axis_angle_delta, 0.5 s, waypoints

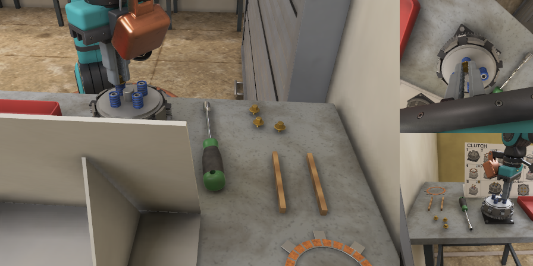R 540 166 111, 0 0 -100, -66 75 0, 9. Camera 1065 284 391, -79 2 -61, 3 100 0

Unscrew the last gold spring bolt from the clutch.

position: 0.0 0.0 0.0; rotation: 0.00 0.00 1.00 74.3; gripper: 0.0
